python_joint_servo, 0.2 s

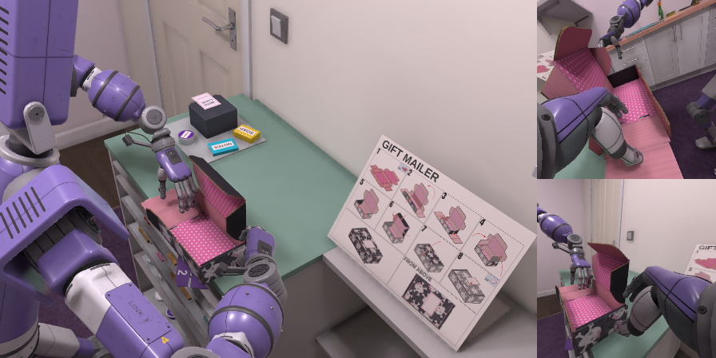R joints 52 76 -50 117 133 -24 -40, 419 -156 916, -5 63 -78, 77 52 37, 46, tips 15 16 124, 21 77 125, 4 78 126, -13 78 122. L joints 121 59 -127 105 -41 36 111, 403 154 846, -18 -15 -97, -19 97 -11, 75, tips 15 -2 125, 21 -92 126, 4 -92 125, -13 -92 121. Torso joints 422. Base. Camera -14 -875 1817, 45 63 -64, 82 -57 1
right.servo_j([0.912, 1.332, -0.872, 2.038, 2.318, -0.426, -0.690])
right.gripper.move(0.046)
right.move_thumb(0.015, 0.016, 0.124)
right.move_index(0.021, 0.077, 0.125)
right.move_middle(0.004, 0.078, 0.126)
right.move_ring(-0.013, 0.078, 0.122)
left.servo_j([2.108, 1.023, -2.213, 1.836, -0.712, 0.627, 1.941])
left.gripper.move(0.075)
left.move_thumb(0.015, -0.002, 0.125)
left.move_index(0.021, -0.092, 0.126)
left.move_middle(0.004, -0.092, 0.125)
left.move_ring(-0.013, -0.092, 0.121)
torso.move(0.422)
base.move(0.000, 0.000, 0.000)

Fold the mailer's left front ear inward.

right.servo_j([0.896, 1.355, -0.851, 2.062, 2.289, -0.458, -0.796])
right.move_ring(-0.013, 0.077, 0.122)
left.servo_j([2.047, 1.138, -2.172, 1.777, -0.549, 0.746, 1.830])
left.move_middle(0.004, -0.091, 0.125)
torso.move(0.421)
